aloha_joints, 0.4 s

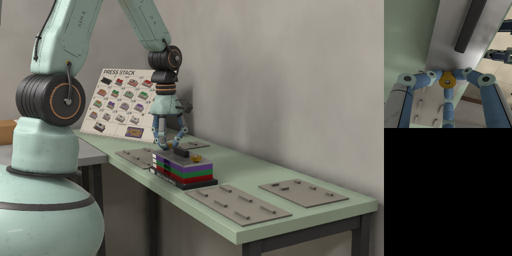R joints 2 8 127 0 35 -147, 342 -12 79, 0 0 -100, -82 57 0, 23, tips 0 -20 145, 17 9 145, -16 10 145. Torso joints 206. Base. Camera -693 -953 374, 76 62 -17, 63 -78 -2
[0.031, 0.138, 2.223, 0.002, 0.605, -2.570, 0.16, 0.000, -0.020, 0.145, 0.017, 0.009, 0.145, -0.016, 0.010, 0.145, 0.206, 0.000, 0.000, 0.000]

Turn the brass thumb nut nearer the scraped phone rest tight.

[0.033, 0.137, 2.220, 0.009, 0.610, -1.676, 0.05, 0.000, -0.001, 0.135, -0.007, -0.004, 0.129, 0.006, -0.004, 0.129, 0.206, 0.000, 0.000, 0.000]
